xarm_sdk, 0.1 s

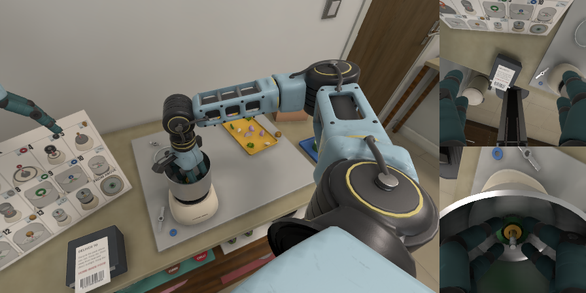R 418 -259 158, 0 0 -100, 100 2 0, 22, tips 19 -19 131, 19 19 131, -19 19 131, -19 -19 131. L 578 0 381, 0 0 -100, 0 -100 0, 112, tips 19 66 131, 19 -66 131, -19 -66 131, -19 66 131. Base. Head -46 46. Camera 110 -60 657, 47 -50 -72, -72 -69 0
right.set_servo_cartesian([418.2, -259.2, 158.4, 179.8, 0.0, 91.1])
right.set_gripper_position(164)
right.move_thumb(18.5, -19.0, 130.8)
right.move_index(18.6, 18.8, 131.0)
right.move_middle(-18.6, 18.7, 130.8)
right.move_ring(-18.6, -19.0, 131.1)
left.set_servo_cartesian([577.6, 0.3, 380.6, -179.9, 0.1, 0.0])
left.set_gripper_position(850)
left.move_thumb(18.6, 66.1, 131.0)
left.move_index(18.6, -66.1, 131.0)
left.move_middle(-18.6, -66.1, 131.0)
left.move_ring(-18.6, 66.1, 131.0)
base.move(0.0, 0.0, 0.0)
head.move(-46.4, 46.2)

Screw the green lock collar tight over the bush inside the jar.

right.set_servo_cartesian([417.8, -258.8, 152.8, 179.9, -0.1, 109.0])
right.set_gripper_position(101)
right.move_thumb(18.5, -15.0, 130.8)
right.move_index(18.6, 13.8, 131.0)
right.move_middle(-18.6, 14.7, 130.8)
right.move_ring(-18.6, -14.0, 131.1)
left.set_servo_cartesian([577.8, 0.3, 380.5, -179.9, 0.2, 0.0])
base.move(0.0, -0.1, 0.0)
